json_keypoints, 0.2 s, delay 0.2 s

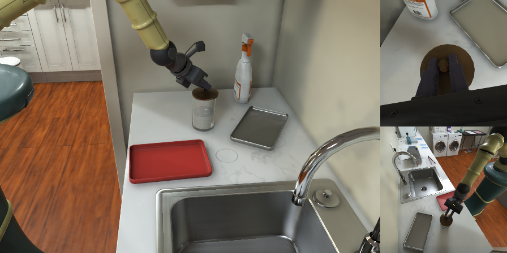R 695 218 161, 60 41 -69, 57 -82 0, 16. Camera 554 -770 647, 8 83 -55, 100 -9 0
{"arm": {"points": [623.1, 168.9, 243.6, 685.0, 233.0, 161.2, 705.6, 203.0, 161.3]}}

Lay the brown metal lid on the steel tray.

{"arm": {"points": [626.9, 168.6, 277.4, 693.2, 226.3, 195.1, 704.8, 209.5, 195.1]}}
